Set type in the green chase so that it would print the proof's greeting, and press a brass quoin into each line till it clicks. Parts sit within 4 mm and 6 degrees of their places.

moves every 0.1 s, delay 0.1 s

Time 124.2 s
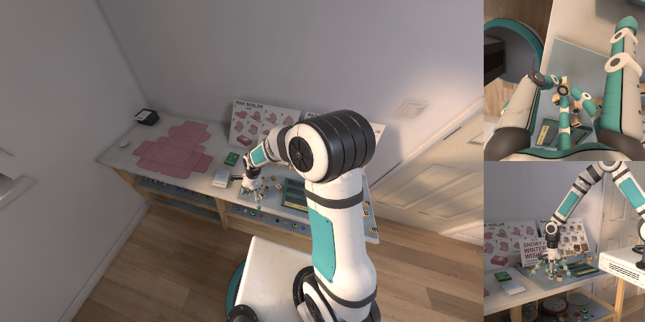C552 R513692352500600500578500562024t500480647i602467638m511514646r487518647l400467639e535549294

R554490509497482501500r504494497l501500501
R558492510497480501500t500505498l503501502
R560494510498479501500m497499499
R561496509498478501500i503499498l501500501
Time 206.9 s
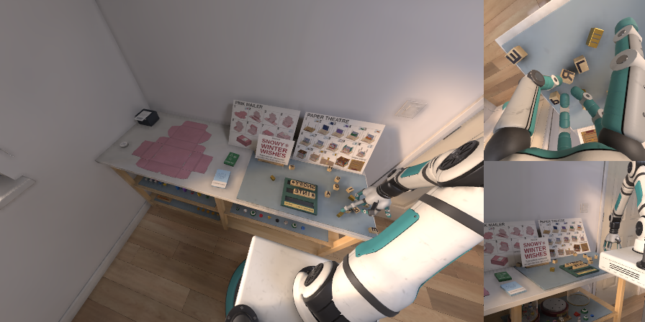C552 R644689329501600502504498600022t500482645i603467638m512514645r489516646l397466638e595551282

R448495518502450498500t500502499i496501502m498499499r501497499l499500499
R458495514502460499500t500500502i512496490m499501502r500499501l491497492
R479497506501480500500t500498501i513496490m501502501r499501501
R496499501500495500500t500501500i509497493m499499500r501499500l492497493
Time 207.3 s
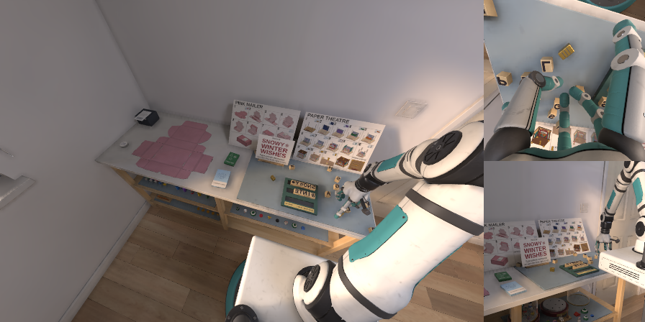C552 R625687336502600505445497583019t500483646i604466636m510514646r490515646l395466636e584546282

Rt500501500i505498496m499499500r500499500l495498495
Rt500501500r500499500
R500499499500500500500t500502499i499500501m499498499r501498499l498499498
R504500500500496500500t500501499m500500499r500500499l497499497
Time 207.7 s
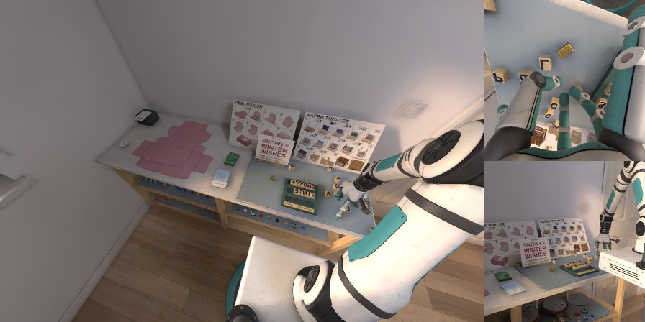C552 R625687336501600504444497583018t500483646i613463629m510513646r489514646l391464632e583546283

R512501501499491500500t500496500i499501501m503504500r498503500l496499496
R525503502499482500500t500491501i502500498m506508501r495507501
R536505503498472500500t500490502m506508502
R541508503498468500500r497505501l497499498
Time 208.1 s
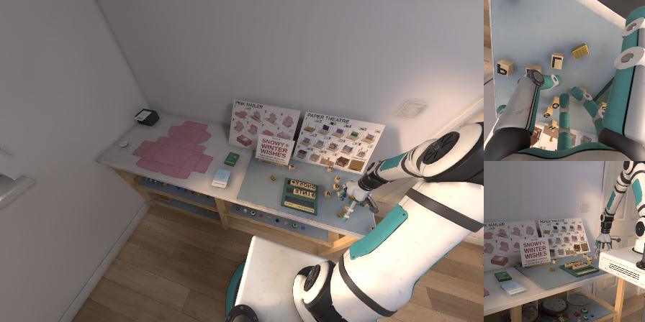C552 R632689337501600503428498570027t500478646i611464630m513517646r487517646l390464632e587548284

R540511503498469500500
R529511502499477500500l497499497
R517509501499486499500
R507505499500494499500
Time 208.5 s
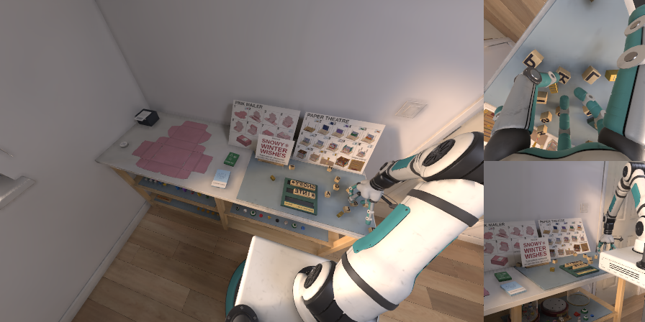C552 R646693338499600500407499537036t500474647i613464629m515521647r485521646l388464630e596556288

hold
R499500499500500500500
hold
hold
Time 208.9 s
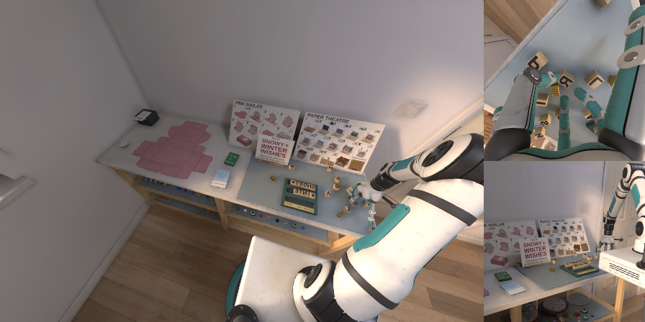C552 R648694338500600500406500533036t500474647i613464629m515521647r485521646l387463629e598558289

R499503499500498500500
R498509499500495500500t500502500m499499500r500499500
R499512499t500505500m497496500r502497500
R499510499500498499500t500506500m496495500r503496500
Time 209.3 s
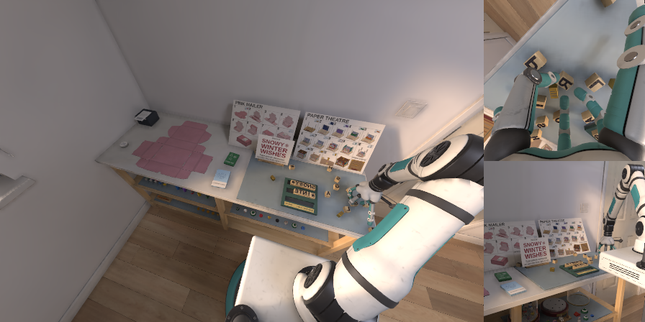C552 R647697338499600500404500529035t500474647i613464629m515521647r485520647l387463629e598559290

R500507499t500506499m496495499r503496500
Rt500506499m496495499r503496500
R499501499t500501499m499499499r503496500
Rt500504498i499500501m498496498r502498499l501500501
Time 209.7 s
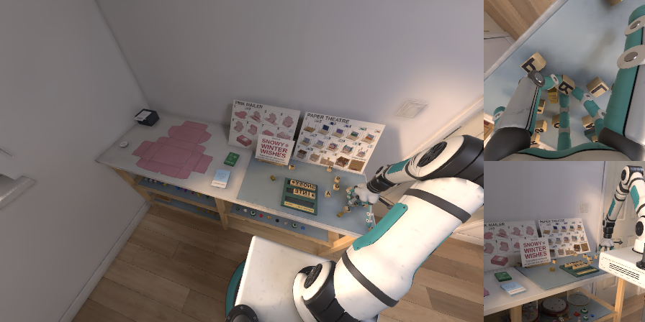C552 R647700338500600500404500529026t500479647i613464629m512518648r488517647l387463629e599560291

Rt500507496i495501504m496493496r503496497l506502505
Rt500506497i494502505m497494497r502498497
Rt500505498i494502505r501499499l506502505
R500495500i494502505r501500499l506502505
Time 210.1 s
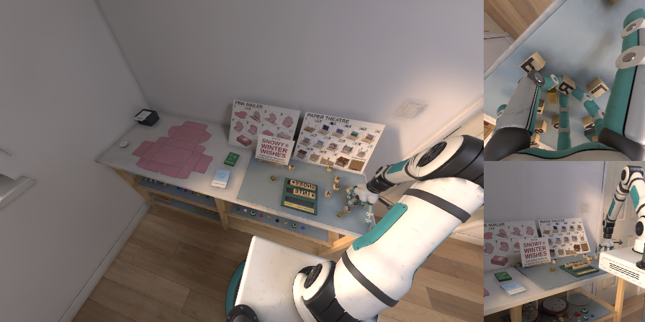C552 R647700338500600500404500529025t500480646i608465633m512517647r489515646l392465633e599561291

R500490500i494502504m497495498l506502505
R496482500501498500500i494502504l506502505
R489476501501496500500i495502504r501500500
R475477505501490500500t500504498m497494497l502501501
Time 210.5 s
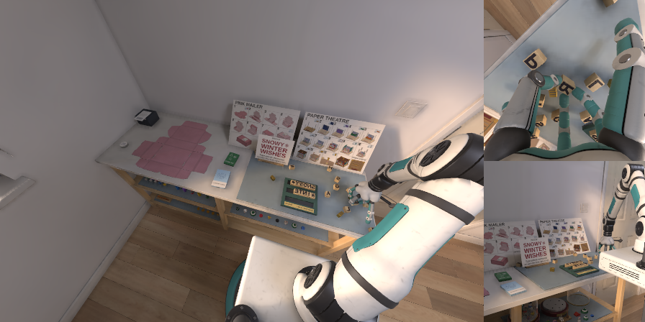C552 R646695338500600501404500527025t500480647i601467638m513518647r488515646l398467638e598558289

R459483509501482499500i498501502l500500499
R447489511502476499500
R441492512503474499500i499500501r502500499l502501501
R439494512503473499500t500505498i498500501m496493497l503501502
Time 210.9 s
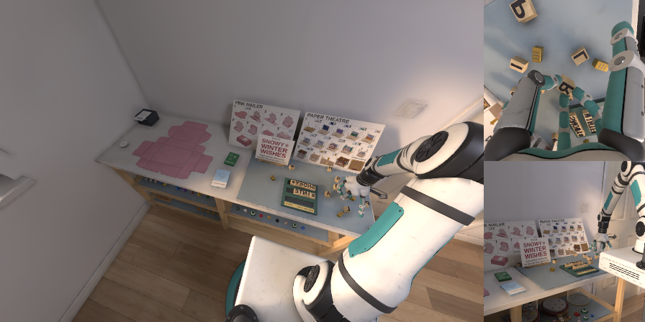C552 R628688343501600503400501499025t500480647i599468640m513518647r488516646l399467638e587550287

R438495513503472498500l504501503
R438498513502472498500i499500500l503501502
R438501513502472498500i498501501
R438503513503473498500
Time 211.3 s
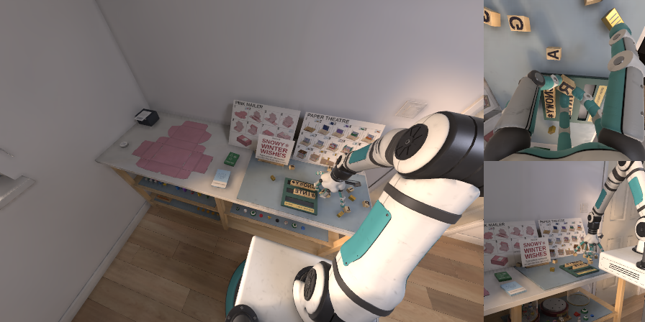C552 R601687349503600507409506459025t500480647i598468641m513518648r489516646l403468641e574545287

R439504513503473497500
R443505512502474497500
R448507511502476497500
R461508508502483498500
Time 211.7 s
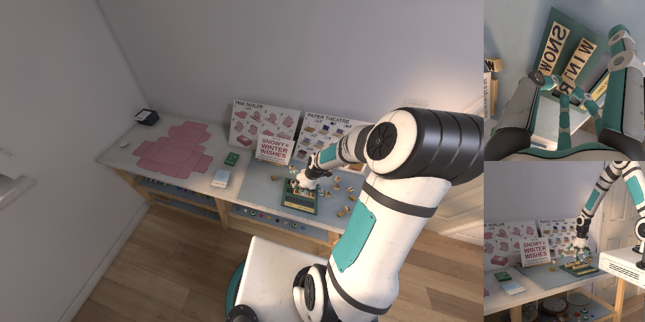C552 R576689354504599512433511427025t500480647i596469642m513518648r489516646l404469641e563544289

R477507505501490500500
R491504502500495500500
hold
R500499499
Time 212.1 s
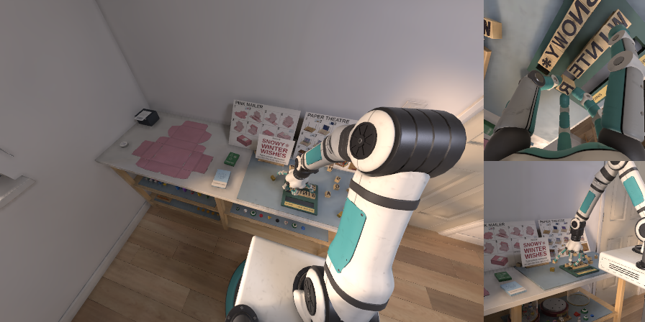C552 R567692357505599513444513418025t500480647i596469642m513518648r489516646l404469641e558545292

hold
hold
Rm496493496r501501500l501500501
R502499499
hold
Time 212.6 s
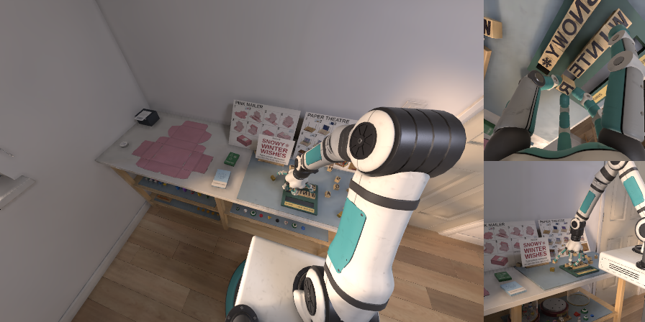C552 R567692357504599513444513418025t500480647i596469642m513518647r489516646l404469642e558545292

R502499498
hold
hold
R500504499
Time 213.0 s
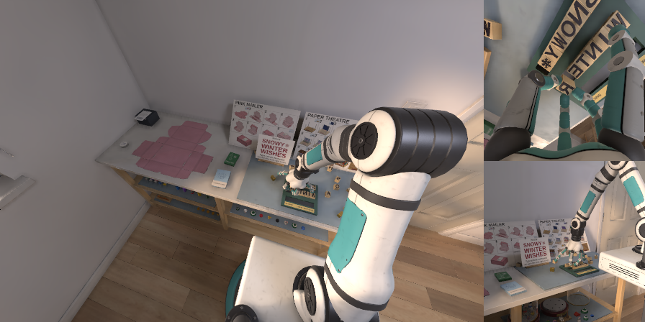C552 R567692356504599513444513418025t500480647i596469642m513518647r489517646l404469642e559545292

R500509499500499499500
R501510498500499498500
R501507498
R501504498r501497499
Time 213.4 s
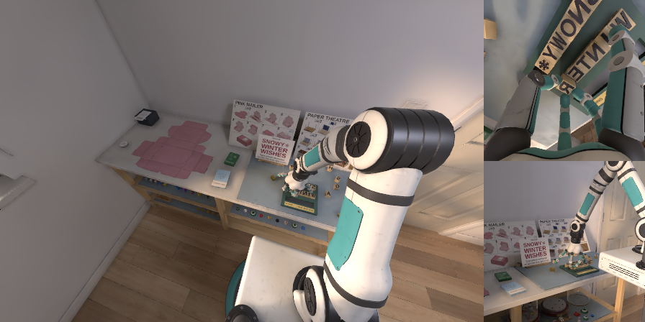C552 R567696356506599513445514418025t500480646i596469642m512517647r489517646l404469642e558547294

R501502498m498498499
R500501497500500499500
R500501496498500498500
R500503499492500499500
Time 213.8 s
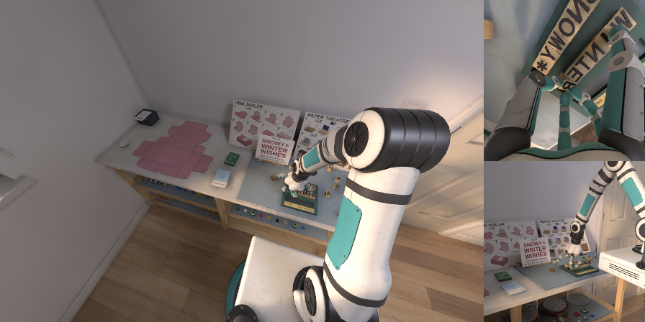C552 R567697356507599513445515418019t500483645i596469642m510514645r490514645l404469642e558547295

R501504502487501500500
R503505501489501500500t500501500m500499500
R504506499494500499500t500499500m501500500r500501500
Rm501500500r499501500
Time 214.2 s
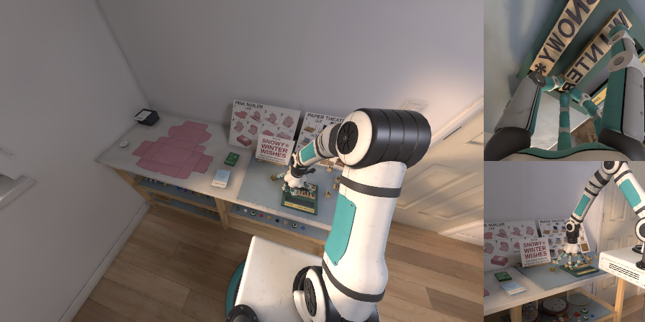C552 R568697357508600499444504417019t500483645i596469642m509515645r490514645l404469642e558550299

R503505498t500499500m503500501r499502500
Rt500499500m504501501
Rt500497500m506503502r498503500
Rt500495500m508504503
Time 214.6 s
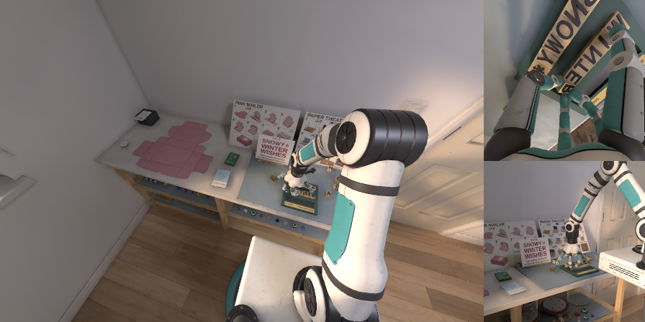C552 R569698357509600498445503417022t500481645i596469642m507516643r489516645l404469642e558551300

Rm508504503
Rt500497500m506502502
Rr499501500
Rt500501500m499499499
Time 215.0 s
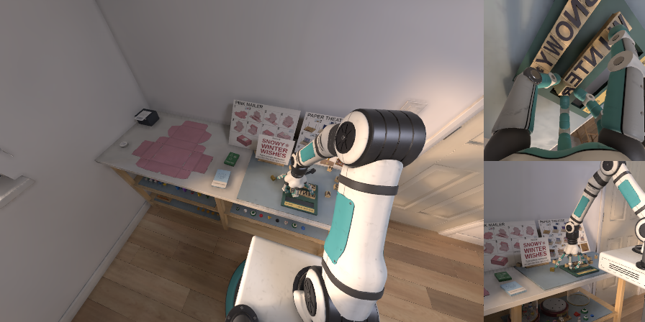C552 R569699356509600498445503417032t500476645i596469642m516520646r488518645l404469642e558552301

R500499498500500501500t500499500i504499498m499500499r498502500l496499497
R500499497501501505500t500498501i510497493m499501500r497503501l490497493
R501500495503501508500t500497501i512496491m501502501l488496491
R502499495502501507500t500497501i511496491r498503502l488496491
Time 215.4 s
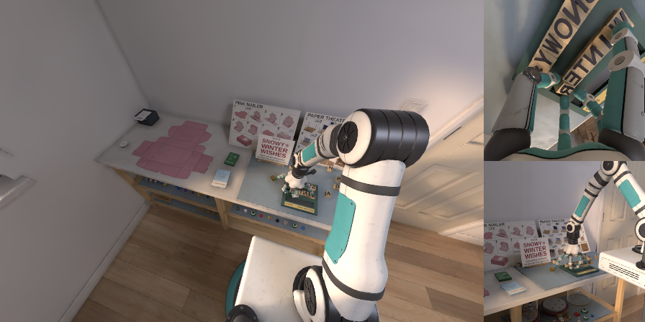C552 R569699356504600499444501417034t500475646i602467638m515521646r486520645l399467639e559551300

R501499496t500500501i509497492m500500501r499501501l490497492
R500499500t500505500i506498495m497496500r502498501
R501499502t500509500r504494500
R502499502t500506500m496495500r506492500
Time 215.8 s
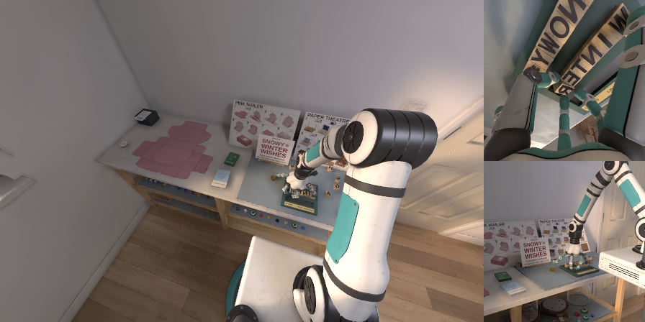C552 R568699355500600500443500418034t500475647i612464629m515520647r485521647l388464630e561551300

Rt500499500m499499500r503495500
Rt500499499m499498499r500499500
Rt500506497i498501502m497495497r502499498l501500501
Rt500509497i494502505m496494497r503497497l504501504
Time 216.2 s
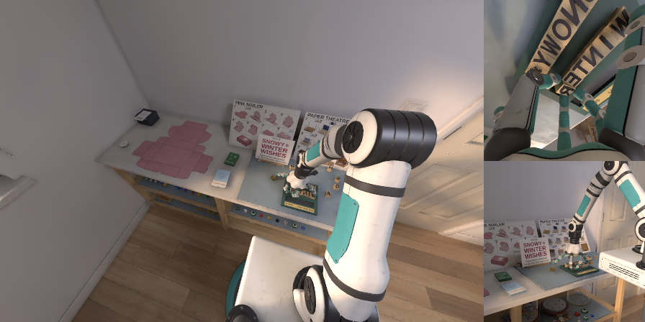C552 R569699356500600500443500418029t500477647i613463629m513519647r488516647l387463629e561551300

Rl506502505
R500499499t500506498i494502505l507502506
R500499500496500501500i494502505m496494497l506502505
R501498501490500503500i494502505l506502505
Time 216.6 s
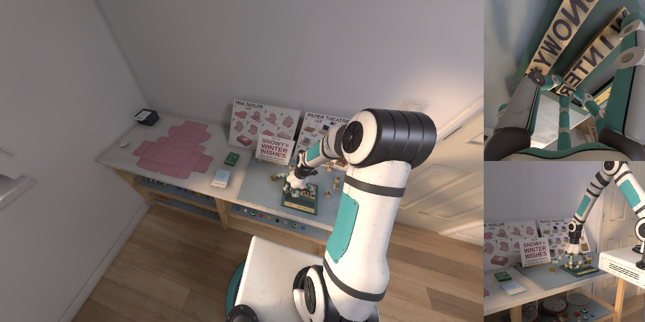C552 R569699356500600499443499418026t500480647i607465634m513519647r488515646l393465635e561551300

R502497502487500504500i494502504l506502504
R502497503487500505500i494502504l504501503
R501499501491500503500t500506497i494502504
R501500499497500501500t500505498m497495498r502499499l501501501
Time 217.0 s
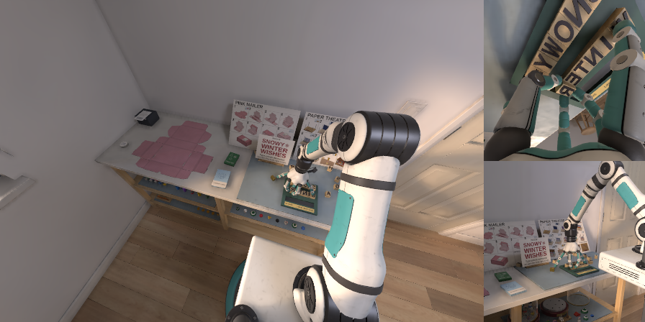C552 R569698356494598481444481420026t500480647i601468639m513519647r488515646l399467639e563556305

R500500498502500500500t500502499i499500501m499498499r501499500l501500500
R500500498504500499500t500499500i501499499m500501500r500501500l500500499
R500500498506500498500l499500499
R500500498508500498500t500499500m501501500r499501500
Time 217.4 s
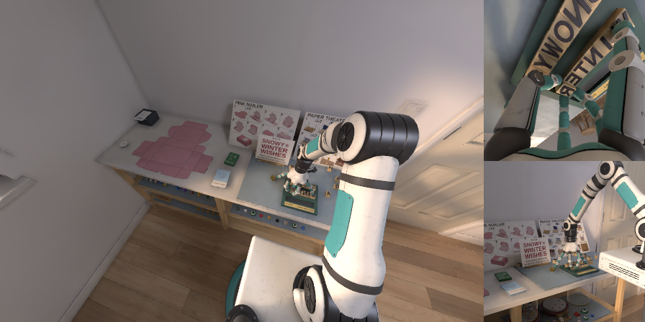C552 R569698356496599484444484419027t500479647i601467639m513520647r488516646l400467640e563556305

R500500497511500498500t500499500r499501500l499500500
R500500497512500497500t500497500m502502500r498503500
R500500498509500498500t500494500i504499498m503504500r497505500l496499497
Ri506499496m502502500l493497494
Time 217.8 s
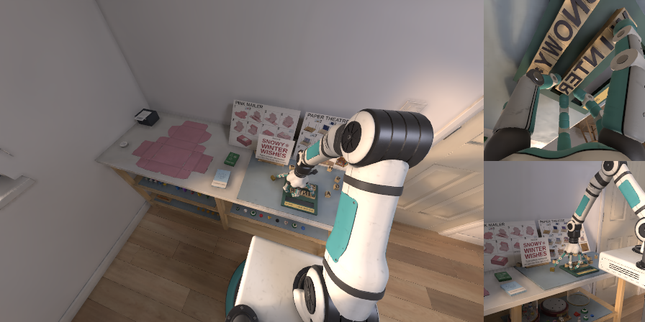C552 R569699356500600498443499418031t500477647i601467638m514521647r487517646l399467639e561552301

Ri509497493r498504501l492497493
R501499499i507498494l492497493
Rt500503500i507497494m499497500r500500501l494498495
R501495498t500503499m499497499r501499500
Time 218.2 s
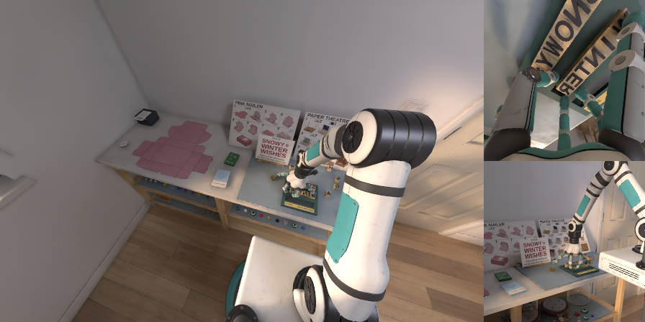C552 R569699356500600500443500418039t500472647i610464632m516523647r484522647l390464632e561551300

R501490499500502500500t500506498i500499500m497495498r503496498l502501502
R500485499500509500500t500501500i502500498m499499500r501499500l500500499
R500484498500518500500t500503499i501500499m498497499r502497499l501500500
R500488498500530500500t500499501i502500498m500500501r500500501l498499498
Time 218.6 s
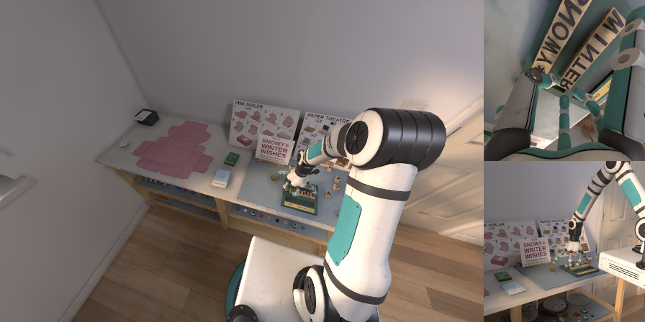C552 R569694356500600500436500423032t500477646i611464631m514519646r486520646l390464631e561549297

R500493498501540500500
R500497498501546501500
R500498498500547501500
R500498498500548501500
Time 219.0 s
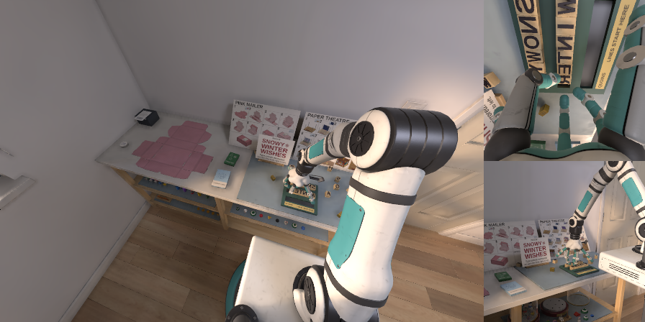C552 R569692356499600501404500473032t500476647i613463629m514519647r486519647l387463629e561547295

R499498498500548501500
R500497497500548501500
R500498497500548501500
R500498497500548501500
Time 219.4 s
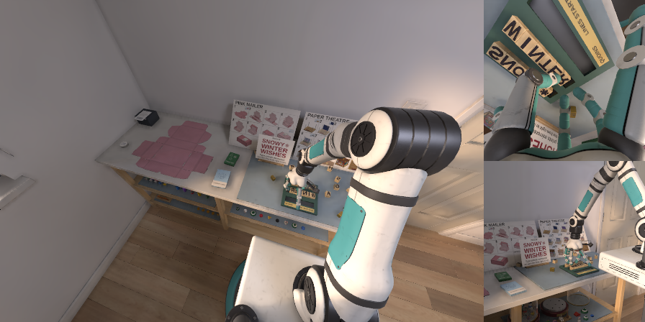C552 R568691355499600502410499543032t500476647i613463629m514519647r486519647l388463629e560547294

R499498498500548501500
R500498498500548501500
R500498498500548501500
R500498498500548502500
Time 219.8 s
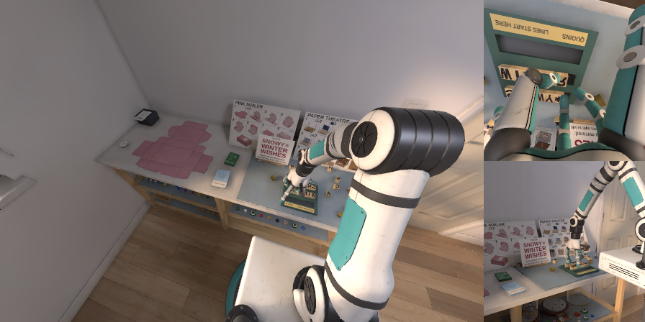C552 R568691355499600502460498592032t500476647i613463629m514519647r486519647l388463629e560546293

R500497498500548502500
R500497498500548502500
R500498497500548501500
R500498497500548501500
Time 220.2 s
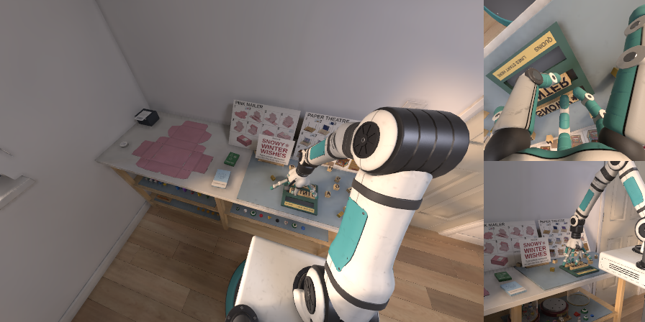C552 R568690354498600503530498595032t500476647i613463629m514519647r486519647l388463629e560546292

R500498498500548502500
R500498498500548503500
R500498497500548502500
R499498497500548502500
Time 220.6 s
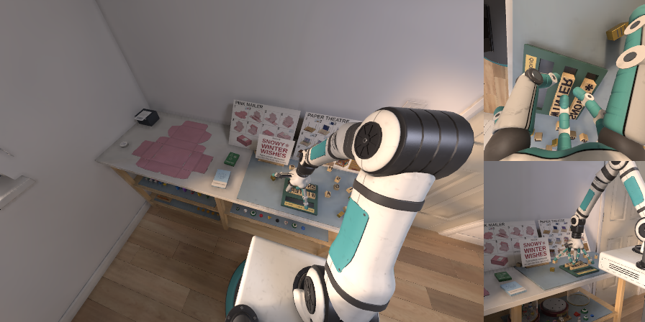C552 R567690354498600503585500552032t500476647i613463629m514519647r486519647l388463629e560545291

R499498498500548502500
R500498498499548503500
R500497498499547503500
R500497498500548503500
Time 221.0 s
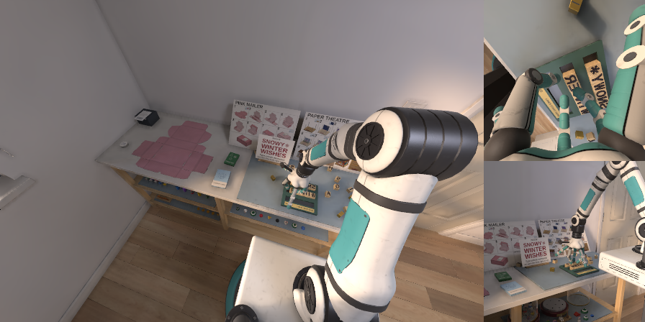C552 R567689353497600504599503484032t500476647i613463629m514519647r486519647l388463629e560545291

R500498497500548502500
R500498497499548503500
R500498498499547503500
R500498499499547503500
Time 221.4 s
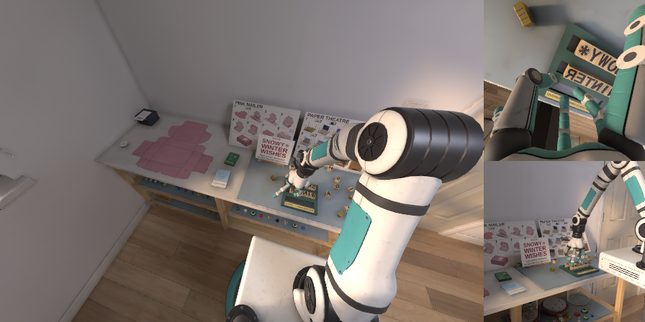C552 R567688353497600505564506423032t500476647i613463629m514519647r486519647l388463629e560544290

R500498501499545503500
R504500511500537503500
R508502524501526502500
R512503540501514502500
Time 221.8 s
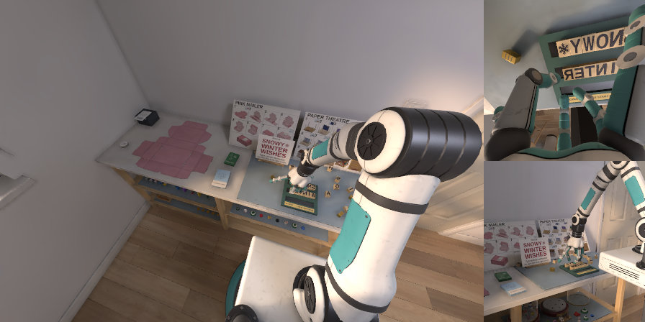C552 R568688356496600507509507401032t500476647i613463629m514519647r486519647l388463629e560544290

R515504551502505502500
R517505556503501501500
R517505555503500501500
R515506550503500501500
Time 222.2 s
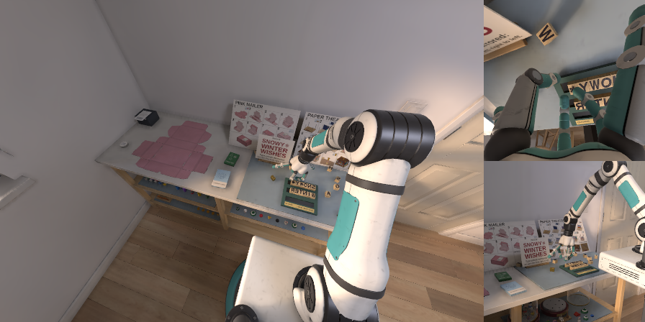C552 R574691378494599509501509400032t500476647i613463629m514519647r486519647l388463629e564553301

R512508544503500501500
R508508530
R505507516
R502504505
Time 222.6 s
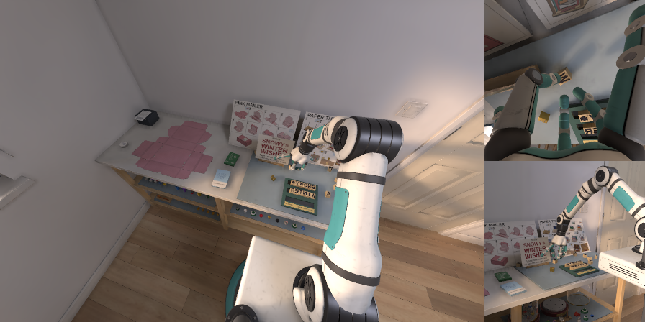C552 R578695395493599511500511401032t500476647i613463629m514519647r486519647l388463629e567564312

hold
hold
hold
hold
R500505499
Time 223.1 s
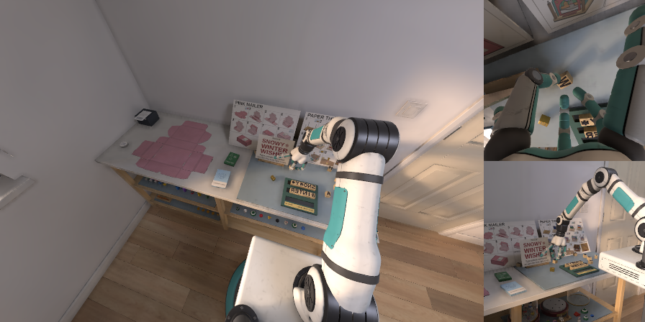C552 R578695396493599512500512401032t500476647i613463629m514519647r486519647l388463629e567566313

R500511500t500502500m498498500r501498500
R500512500t500505500m496495500r503495500
R500509501t500505500
R500505500t500505500m496495500r504495500
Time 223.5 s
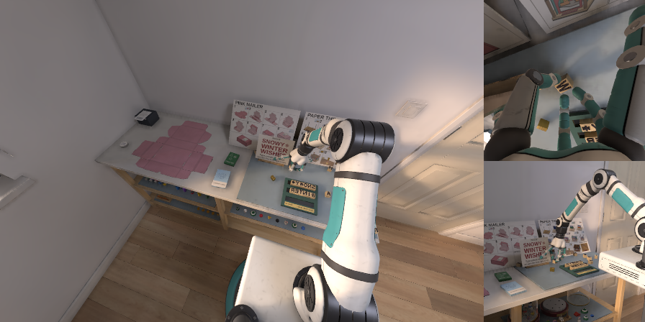C552 R578699396493599512500512401028t500478647i613463629m513518647r487518647l388463629e567568315

R500502499t500501499m499498499r501499499
Rt500504498i498500502m498496498r502497498l501501501
Rt500507496i494502505m498495497r502496497l506502505
hold
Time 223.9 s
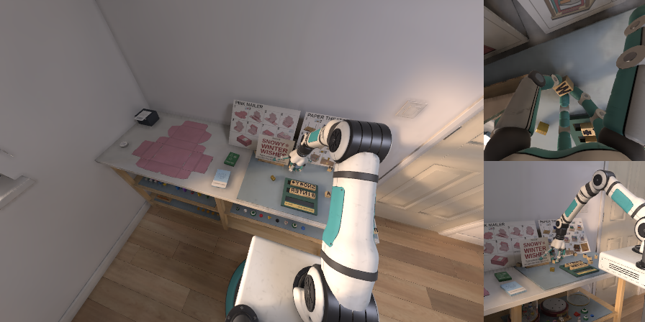C552 R578701396493599512500512401023t500480647i613463629m510515647r489515647l388463629e567569315

Ri494502505l506502505
R501498499i494502505l506502505
R501494498i494502505l506502505
R501489497t500506498i494502504l506502504
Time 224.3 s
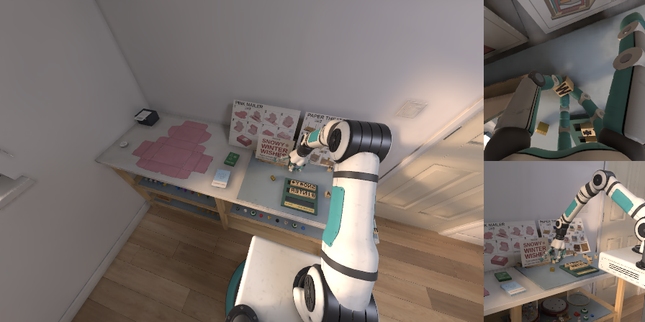C552 R578701396493599512500512401021t500481646i606466635m510515647r490515646l394466635e567569315

R501481494i494502504r501496499l506502504
R502476489500499500500
R501477479499496499500i495502503m499495498l505502503
R499484467497493498500
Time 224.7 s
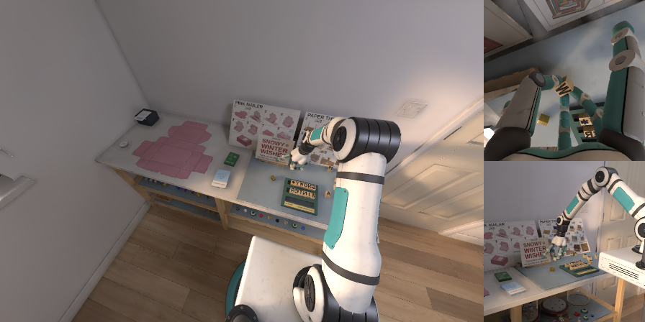C552 R578694394493599512501512401021t500481647i599468640m510515647r489515647l401468640e567564311

R499491464496487496500
R501496468496480496500
R504500482497471496500
R507502497497463496500t500506497r500495498
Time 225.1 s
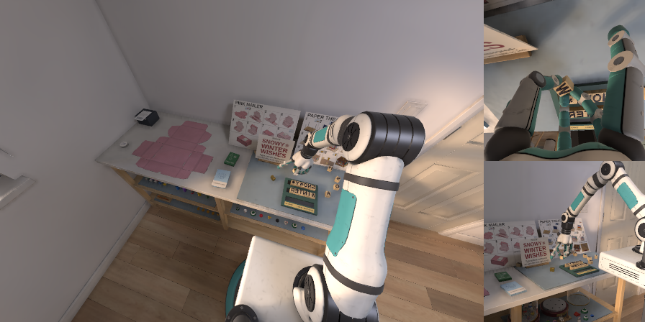C552 R578690381496600507520507402021t500481647i596469642m510515647r489515647l405469642e566556305

R509503505497459497500
R509504508498459498500
R508507507498465498500
R506510505499473499500
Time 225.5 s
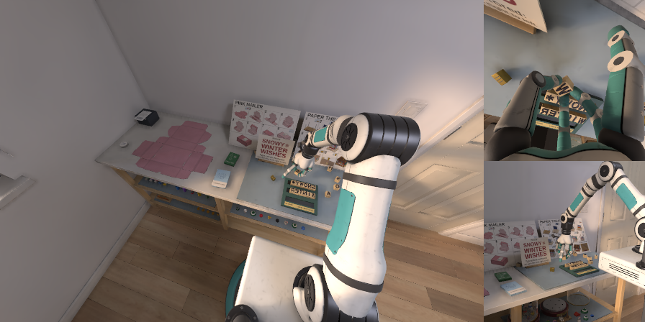C552 R581691381499600501571502429021t500481647i595469642m510515647r489515647l405469642e567559307

R504512502499484500500
R502510500500494500500
hold
hold
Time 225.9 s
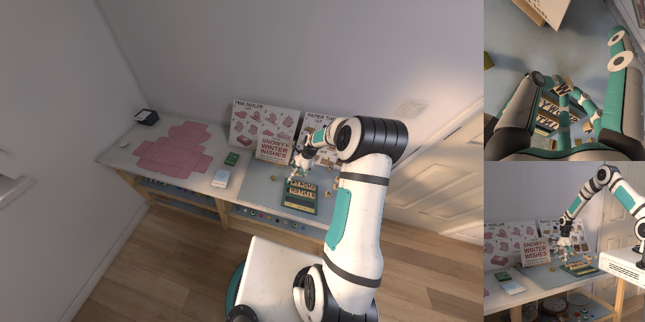C552 R583696383499600500587500450021t500481647i595469642m510515647r489515647l405469642e568563311

Rm500495498r500496498
R501500499
hold
R501503499
